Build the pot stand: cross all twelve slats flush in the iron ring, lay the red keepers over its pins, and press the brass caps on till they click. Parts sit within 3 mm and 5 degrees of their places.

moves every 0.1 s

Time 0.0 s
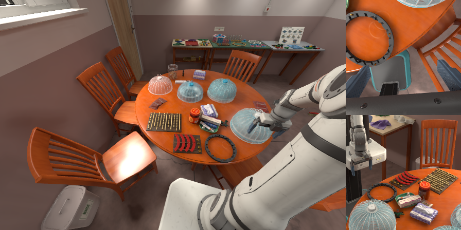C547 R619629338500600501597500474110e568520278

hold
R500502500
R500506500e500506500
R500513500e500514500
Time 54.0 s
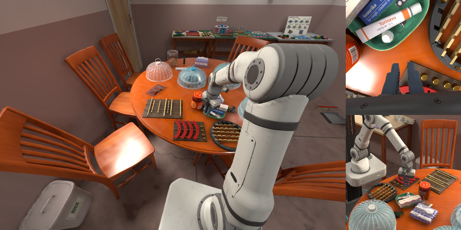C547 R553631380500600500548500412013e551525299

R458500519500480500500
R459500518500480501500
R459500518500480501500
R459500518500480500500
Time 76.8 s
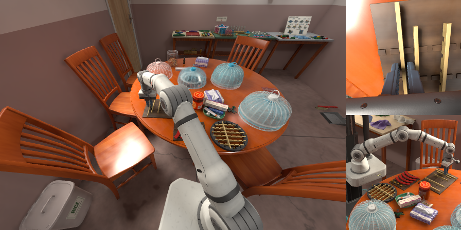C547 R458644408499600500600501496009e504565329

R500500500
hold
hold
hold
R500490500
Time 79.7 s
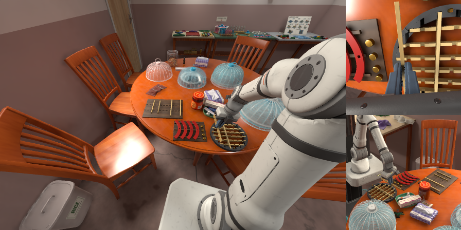C547 R569634352482598502598518496005e556519282

R553501488500500501500
R547507489500500501500
R538513491500500501500
R522517496
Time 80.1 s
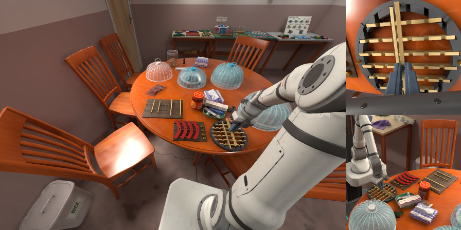C547 R587637348480598502598520496005e564520284

R508516499
R501510500
R500503500500500500500
hold
hold
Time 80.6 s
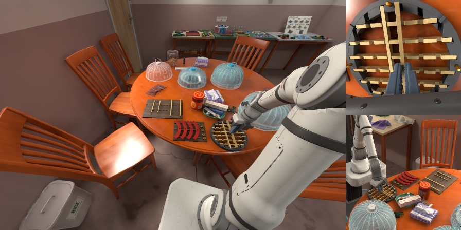C547 R588641348480598502598520496005e566522286

R499502500
R499503500
R500504500
R502502500
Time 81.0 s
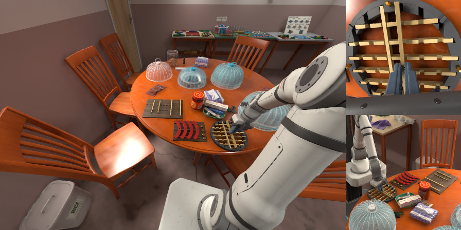C547 R588642348480598502598520496005e566522287

R503502500
R502502500500500499500
R501503500499500495500
R500504500499501490500
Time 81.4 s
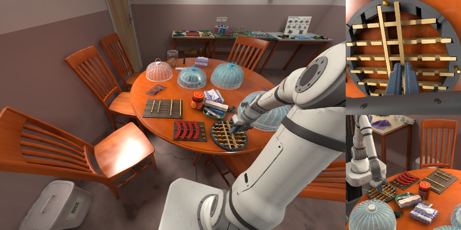C547 R588642348483598502598518496005e566522287

R500505501499500488500
R499505501499500489500
R499505501500500492500
R500505501500500494500
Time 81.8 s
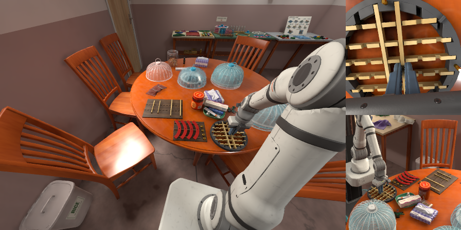C547 R588645348497600500600503496005e563521287

hold
hold
hold
R500500501501500500510
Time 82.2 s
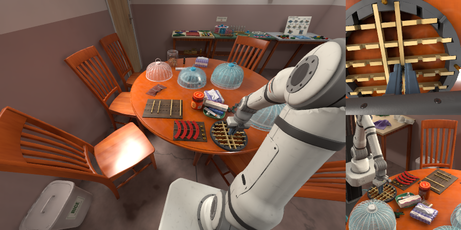C547 R588645348500600500600500496005e562521288

R500499500501500500508
hold
R500498500
R500490500
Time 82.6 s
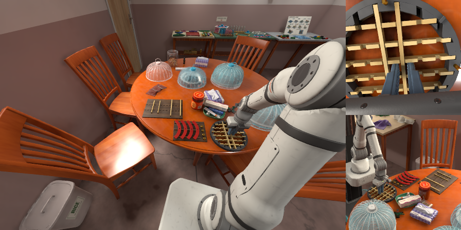C547 R588645348500600501600500496013e562521287

R498480502
R488471509
R477468519
R465476528
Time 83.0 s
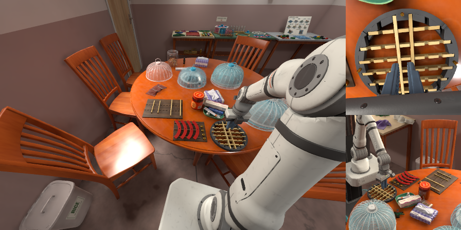C547 R583634352500600501600500496013e558519282

R458488533
R454497536
R454499537
R454500537
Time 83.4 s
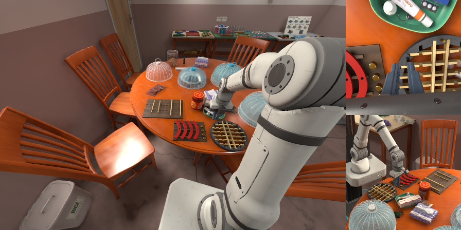C547 R563631368500600500600500496013e553521289

R454501537
R454501537
R454500536
R454500536
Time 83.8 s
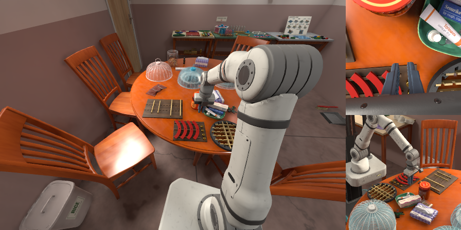C547 R543631383500600500600500496013e547526300

R454500536
R454501537
R454501537
R457502534
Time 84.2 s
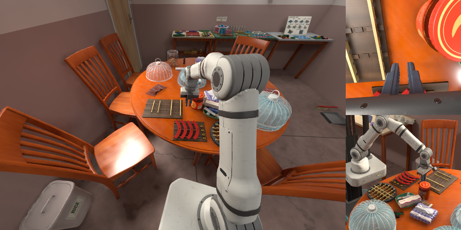C547 R524631398500600500600500496013e539534312

R462504530
R474508520
R486510511
R496506504
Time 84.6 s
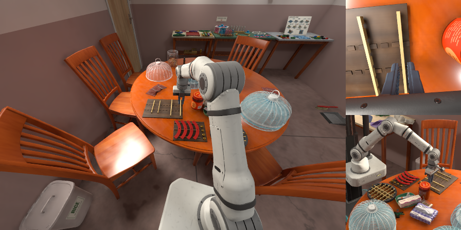C547 R515634405500600500600500496013e533541320

R499502501
hold
hold
R500507500
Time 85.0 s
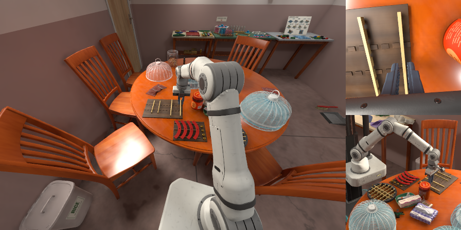C547 R515635405500600501600500496013e533542321

R500515500
R500520500
R500518500
R500514500
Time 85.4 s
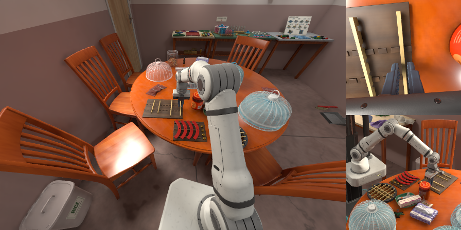C547 R515642405500600501600500496013e533544323

R500509500
hold
hold
R500500499500500500487
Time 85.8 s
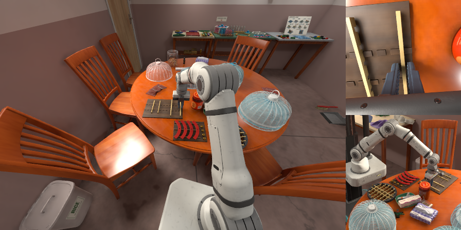C547 R515644405500600501600500496013e533544324

hold
R500499500
hold
hold
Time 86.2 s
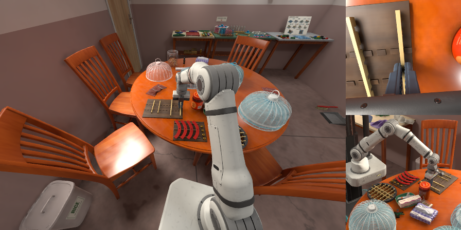C547 R515644405500600501600500496005e533544323

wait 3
R500492500
R501483497
R507475484500500499500
R515475469499500498500
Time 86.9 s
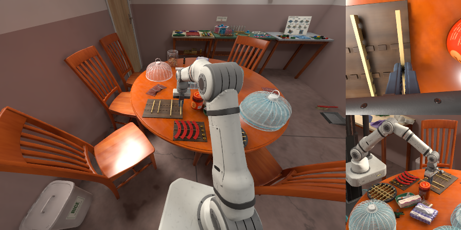C547 R516638403500600501600500496005e534541320

R521482457499500497500
R524492452499500496500
R526498451500500495500
R528499452500500496500
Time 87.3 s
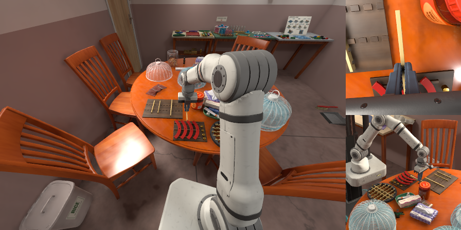C547 R525634385505600501600495496005e538529305

R532499454499500496500
R535500457499500496500
R539500461499500496500
R543499465500500496500
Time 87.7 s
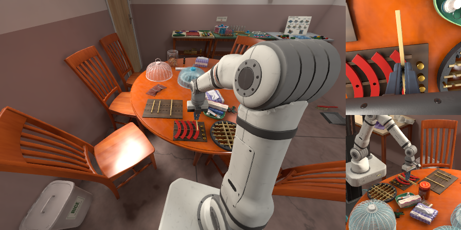C547 R540634367510599500599490496005e543522291

R547499470500501496500
R549499473500501496500
R550500476499500496500
R550501478499500496500
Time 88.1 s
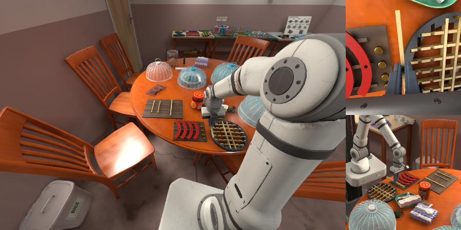C547 R560633355515599500599485495005e549518282

R544507481499500496500
R535513485500500496500
R520517492
R507515497
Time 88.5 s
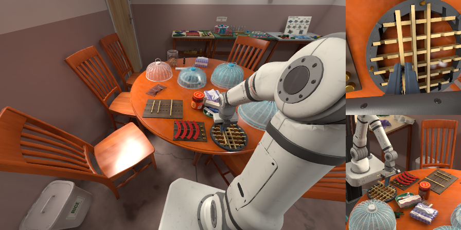C547 R574638349519598500598481495005e552518281

R500508500
R499503500
hold
hold
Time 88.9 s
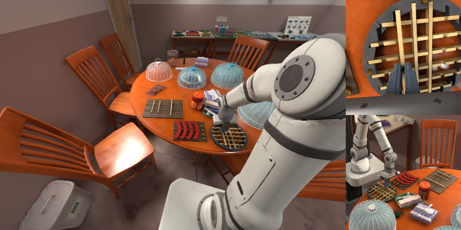C547 R574640349520598500598480495005e552519283

R500502500
R500503500
R500504500
R499502500
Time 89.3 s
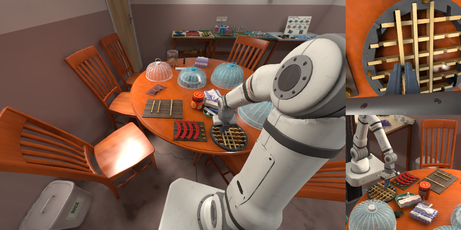C547 R574641349520598500598480495005e552519284

R498502500
R497501500500500501500
R499502500500500505500
R500503501500499510500
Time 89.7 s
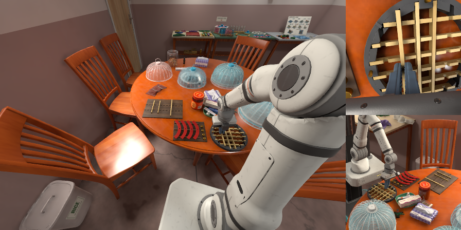C547 R574642349519598500598481495005e553519284

R501505501500500512500
R501507501500500511500
R501506501500500508500
R500506501500500506500
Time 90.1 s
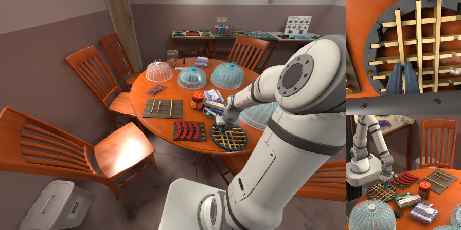C547 R574644349503600500600498495005e556520285

R500503501
hold
hold
R500501501501500500510
R500499501501500500508
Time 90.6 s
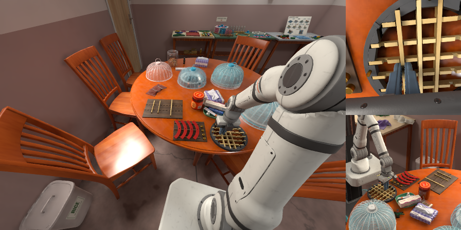C547 R574644349500600500600500495005e557520286

hold
R500498501
hold
hold
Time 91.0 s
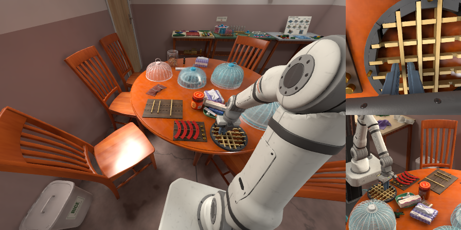C547 R574644349500600501600500495013e557520285

hold
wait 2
R500491500
R498482501
R490473507
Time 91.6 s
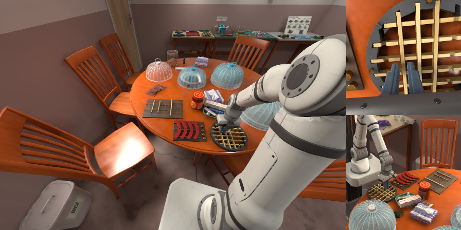C547 R574640349500600501600500495013e556519283

R480470515
R469477524
R461488529
R457497532
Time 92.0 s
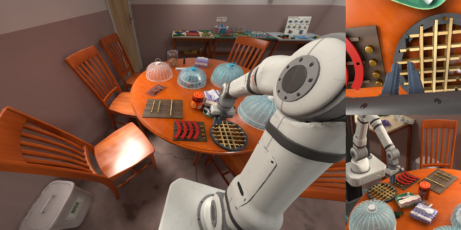C547 R564631356500600501600500495013e552519283

R457499533
R457500533
R457501533
R457500532
